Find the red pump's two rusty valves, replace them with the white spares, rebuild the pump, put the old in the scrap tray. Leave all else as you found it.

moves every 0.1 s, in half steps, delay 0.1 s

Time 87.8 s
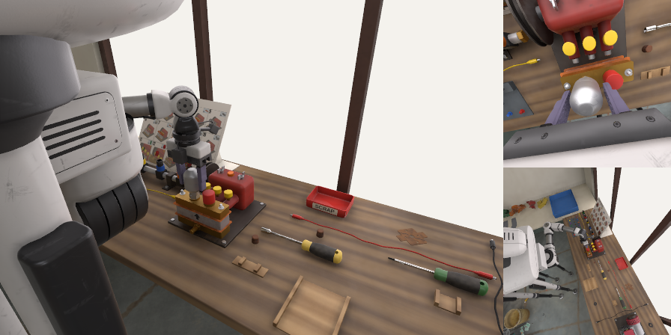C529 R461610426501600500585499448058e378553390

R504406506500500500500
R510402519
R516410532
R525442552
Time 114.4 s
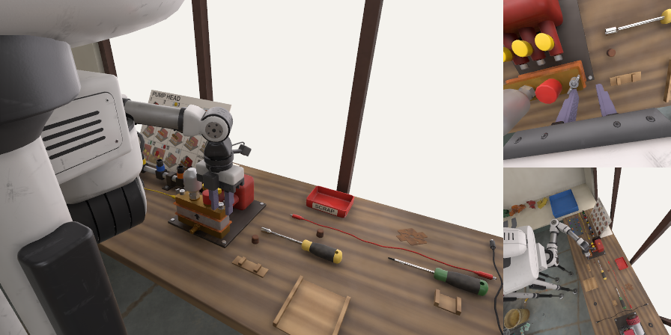C529 R481619409500600500585500448034e392547404

R521502546e526504521
R538500536e540502530
R544500513e544502532
R542500484e537502527
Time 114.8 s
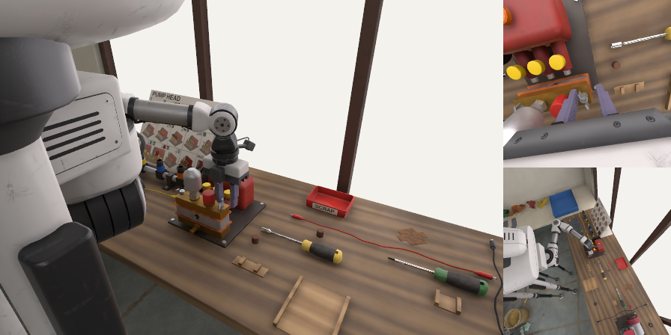C529 R487619416499600500586501448035e398548409

R527500463
R501500451
R478498455
R462498466
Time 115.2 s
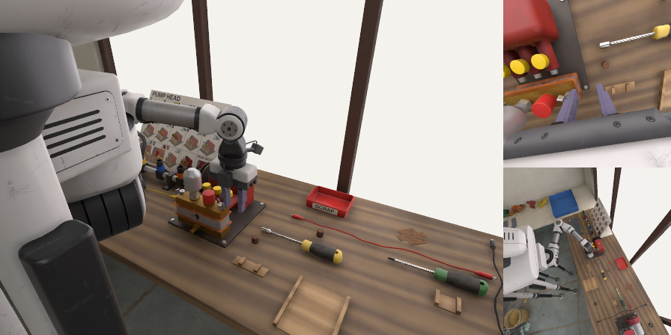C529 R488619408500600501585500448034e399548409

R455500489
R458500516
R474500535
R499500549
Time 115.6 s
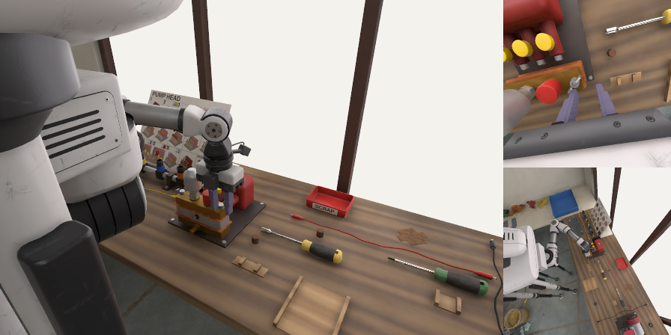C529 R481619410500600500585500448034e391548404

R523502545
R540502535
R543500510
R541500481
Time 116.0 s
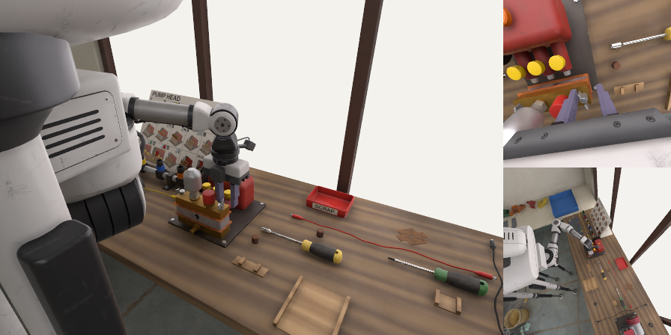C529 R487619416499600500586500448035e398548409

R525498462
R501500451
R476500457
R461500468
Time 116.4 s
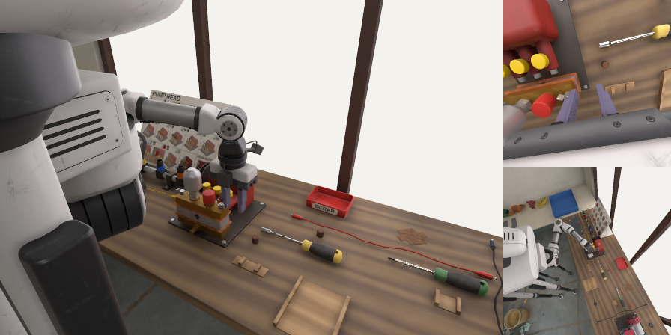C529 R489619409500600501585501448034e400548410

R464498482
R481500495
R494500498
hold
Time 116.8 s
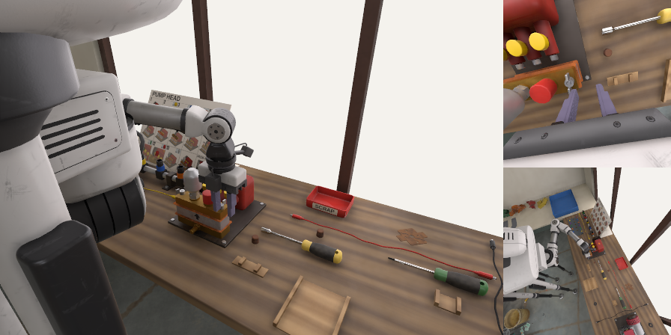C529 R484619406500600500585500448034e394547406

hold
R485500518
R474500535
R488500549
R514500548
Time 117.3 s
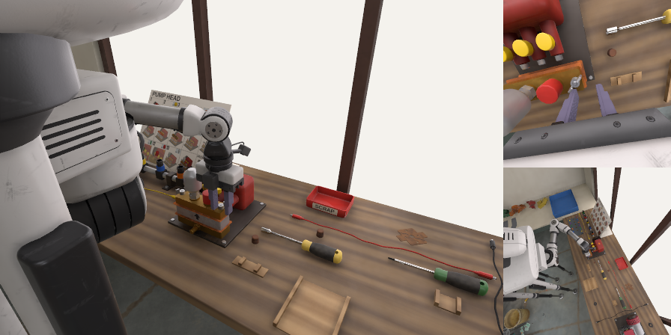C529 R480619410500600500586500448034e391547404

R534502539
R545502523
R542500503
R535498488
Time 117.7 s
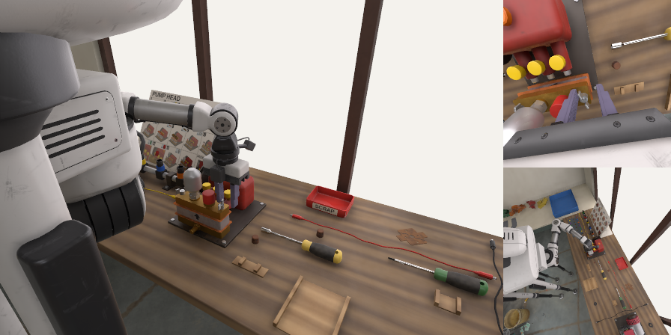C529 R487619417499600500586501449035e399548409

R527498487
hold
hold
R519498490498500495506
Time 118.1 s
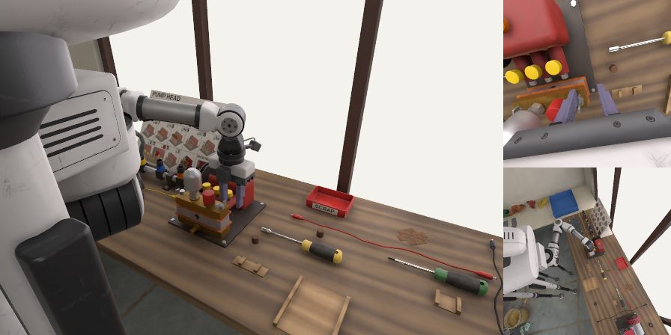C529 R488619416497600501586503449038e400547410

R517496489498500495490
R507492494e493508495
R498482499e481506488
R499462497
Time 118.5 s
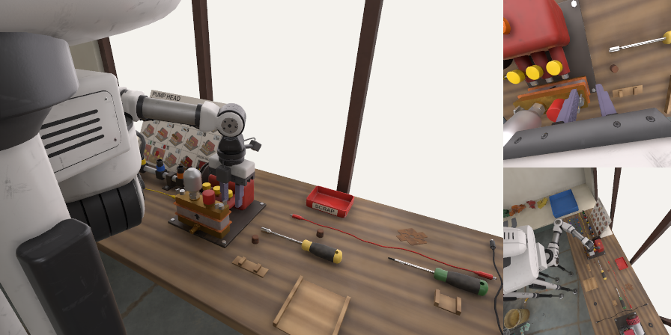C529 R488619417498600501585502448029e399548409

R504448495
R523478491
R541522488
R557556485
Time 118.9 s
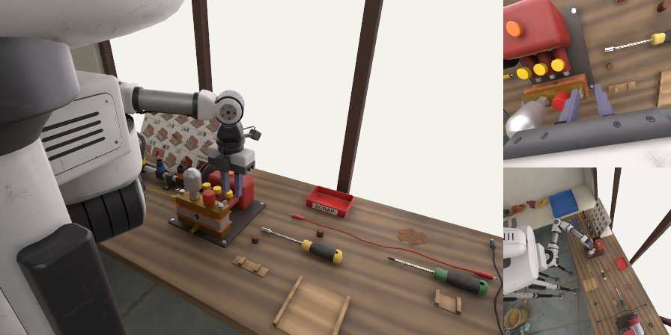C529 R491613416500600501586501448028e402546411

R560570482
R558576482501500498503
R553574484
R536564490
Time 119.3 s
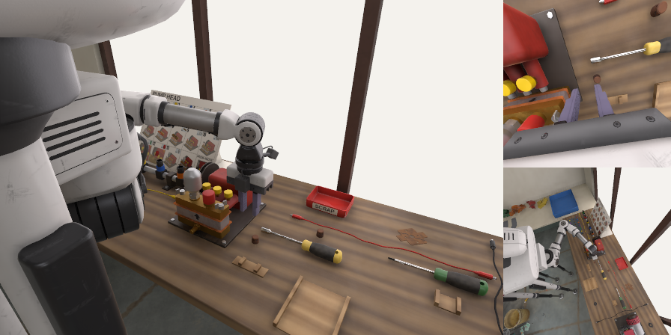C529 R501626412499600500586501448028e412552417

R515552495
R503530499500500500500
R500514500
hold
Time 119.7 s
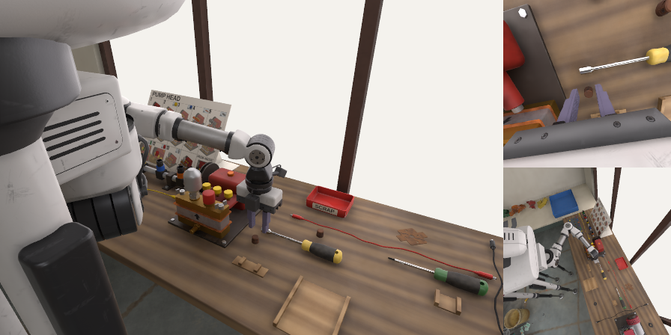C529 R506637411500600500586501448031e418558420

hold
hold
R490506488
R483514477
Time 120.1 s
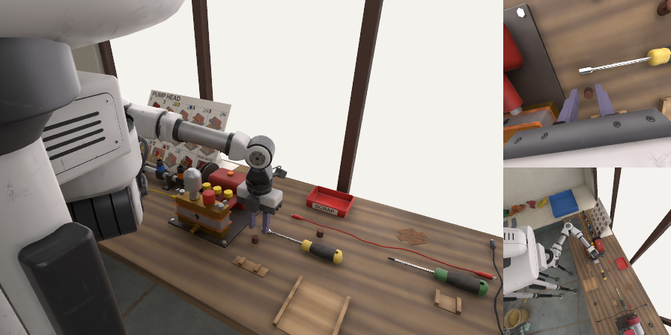C529 R506637411500600500586501448031e418558420

R486522480
R495524492
R498518499
hold
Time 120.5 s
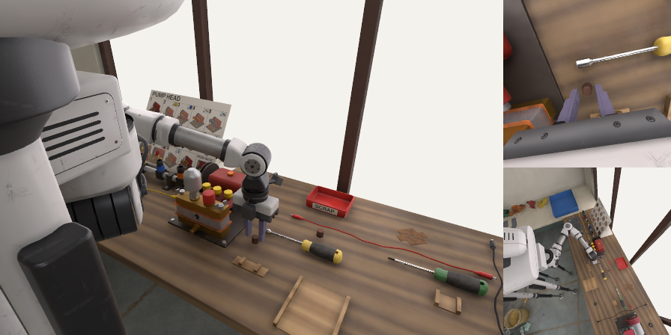C529 R503642407500600500586501448031e417560419

R500500500
hold
R500500500500500500479
hold
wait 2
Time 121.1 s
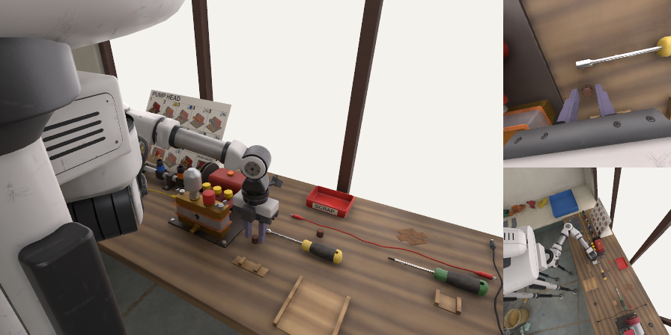C529 R503642408500600500586500448027e417560419

hold
hold
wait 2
R504466501
R511436506e500472500
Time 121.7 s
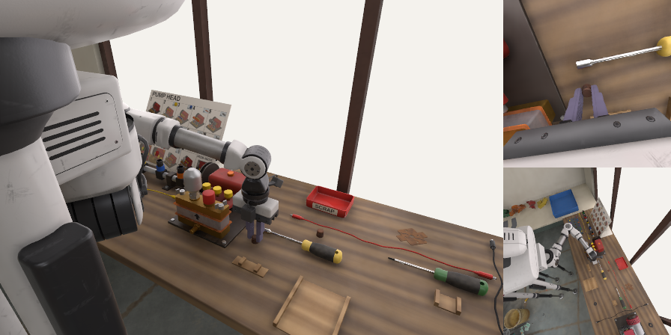C529 R503642408500600500586500448017e417559419

R540438524e528478511
R571462544e561492521
R590484556
R596494558
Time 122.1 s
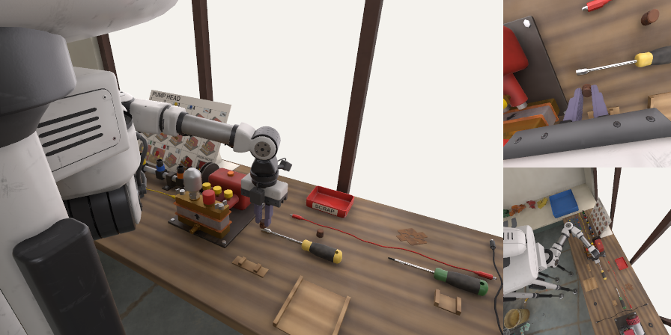C529 R514631414499600500586501448017e428556423

R598498559501500498500
R598498559
R597500560
R597500560
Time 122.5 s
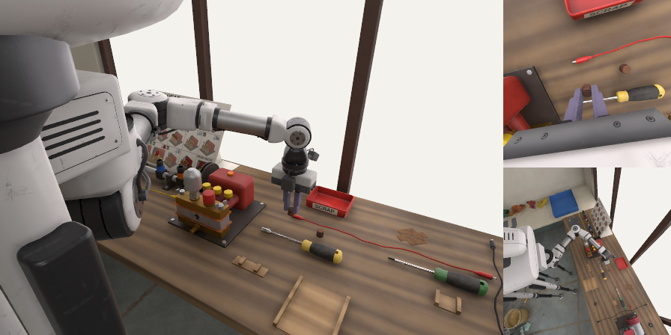C529 R531630425499600500586500448017e443557425

R595500560
R595498560
R597500560
R593500559
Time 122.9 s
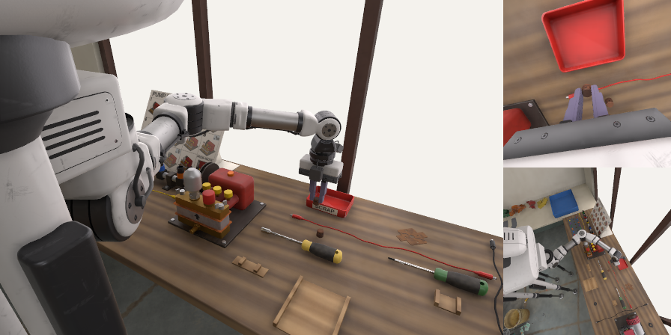C529 R552630437499600500586500448017e463559424

R576504548501500498500
R555508536
R529508520
R510506508
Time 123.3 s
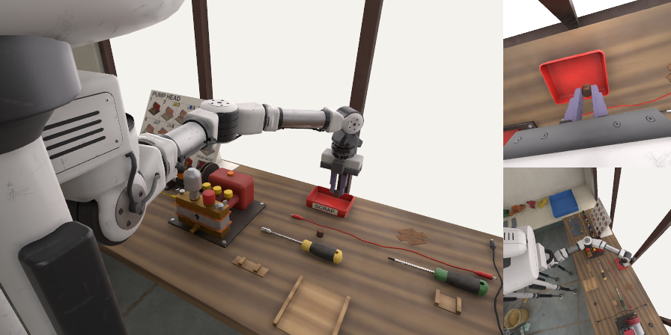C529 R569631447500600499586500448017e485562418

hold
hold
hold
R497524501
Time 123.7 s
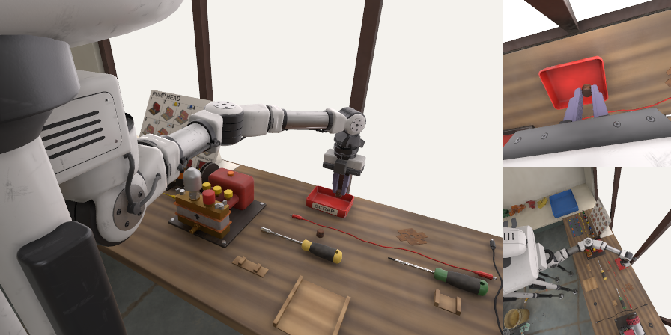C529 R569632448500600500586500448017e485562418

R497544503
R497550503
R499540502
R500522500
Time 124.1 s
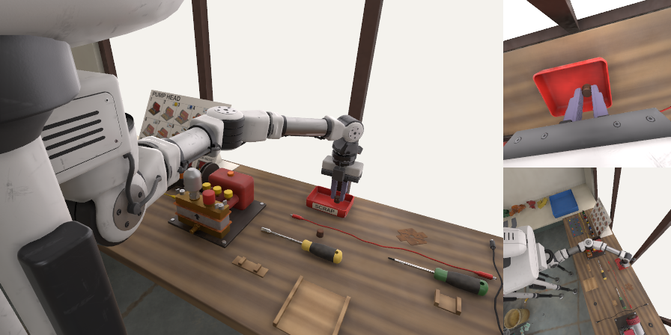C529 R569640448500600500586500448017e485567417

hold
hold
hold
R500500500500500500513
hold
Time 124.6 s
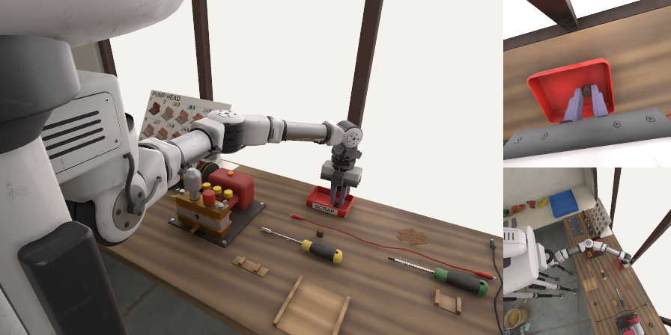C529 R569642448500600500586500448017e485567417

hold
hold
hold
hold
R499486497
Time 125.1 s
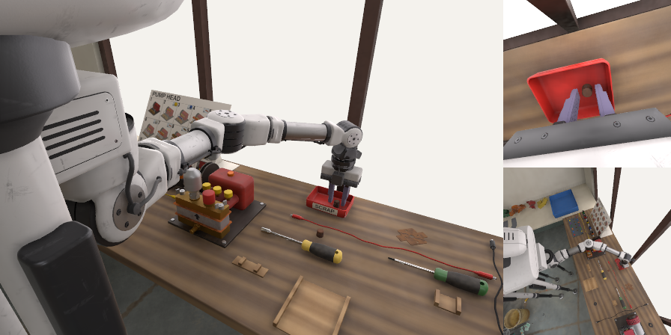C529 R569642448500600500586500448030e485567417

R495458492
R482448469
R465464440
R454484418
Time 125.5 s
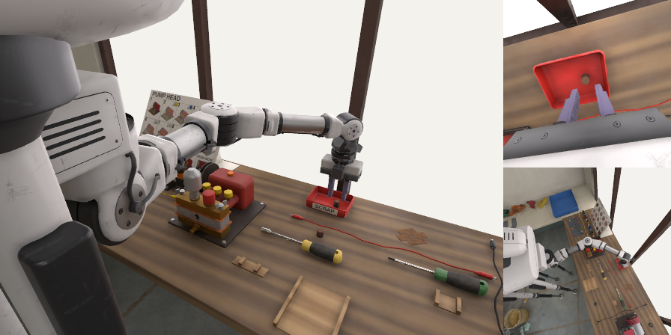C529 R566634444500600500586500448030e481563419

R450490412
R449492410
R449496410e446498512
R459510427499500502500
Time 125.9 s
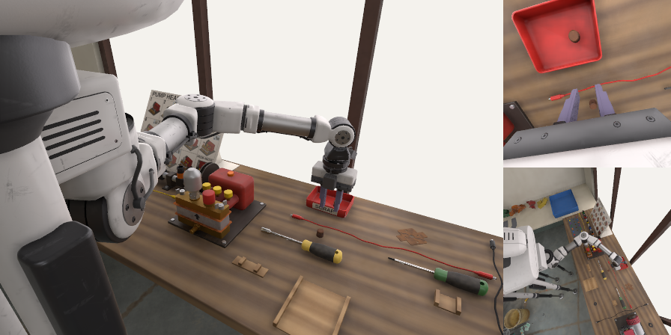C529 R554631423500600501586500448030e465559424

R476530457
R490536481
R498524495
hold
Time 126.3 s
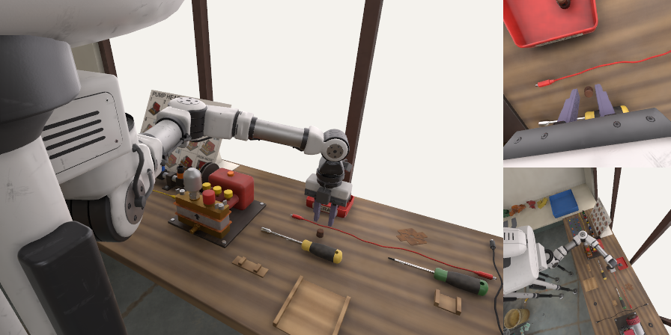C529 R551637417500600500586500448030e462562424

hold
hold
hold
R492508488
R483518477
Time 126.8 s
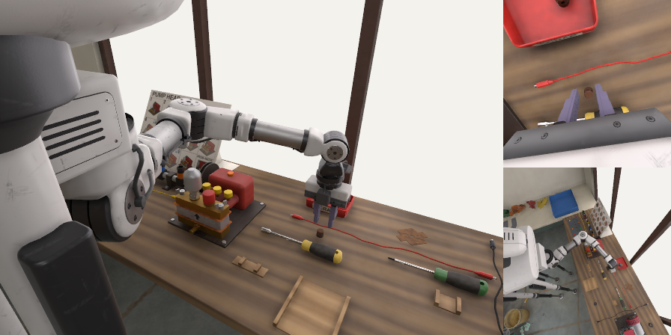C529 R551637417500600500586500448030e462562424

R486524480
R495524492
R499518497
hold
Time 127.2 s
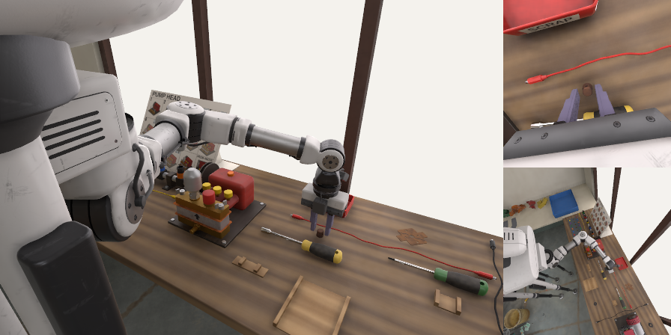C529 R548642414500600500586500448030e461564424

hold
hold
R500500500500500500480
hold
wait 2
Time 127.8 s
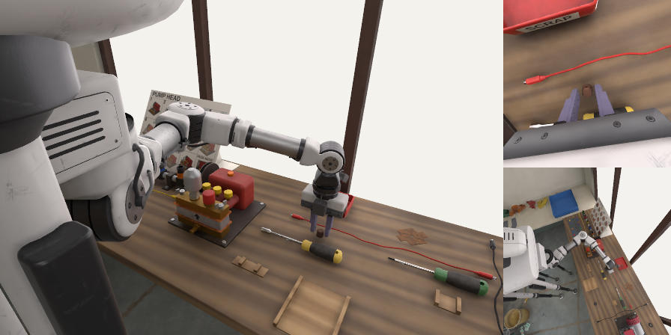C529 R548642414500600500586500448018e461564424

hold
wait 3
R501468503
R503440510
R510440540
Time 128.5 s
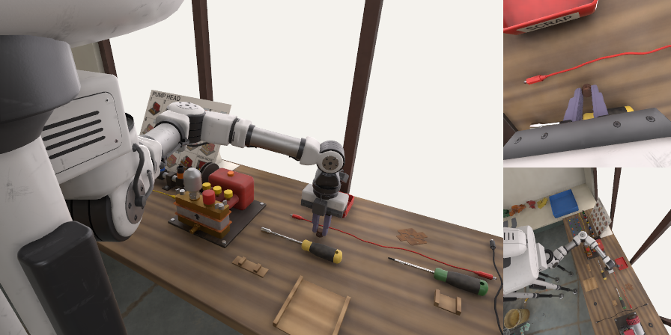C529 R549638414500600500586500448017e460561424

R519460574
R524480595
R525492602
R525500604
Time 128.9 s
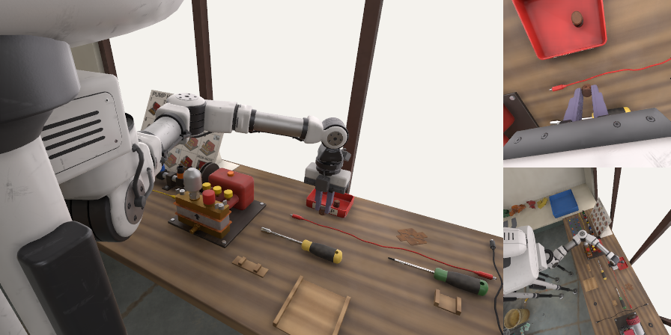C529 R553631430499600500586500448017e465559424

R525504602
R524522595
R519542578
R512552547
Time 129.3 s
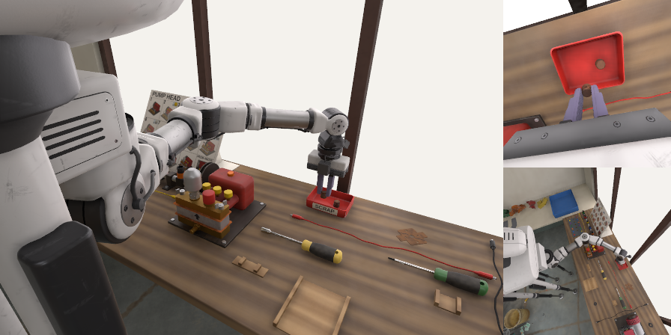C529 R558634450499600500586500448017e475563421

R506548519
R500530504
hold
hold
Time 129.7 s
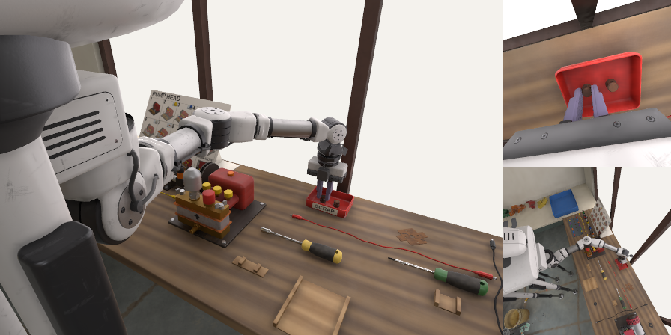C529 R559641454500600500586501448017e477567420

hold
R500502500500500500517
hold
hold
hold
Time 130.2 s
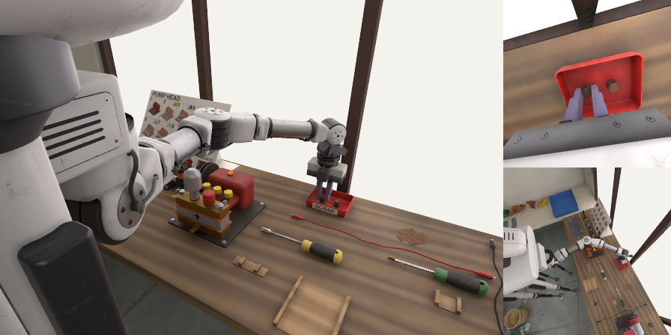C529 R559642454500600500586501448019e477567420

hold
hold
R501484498
R501454498
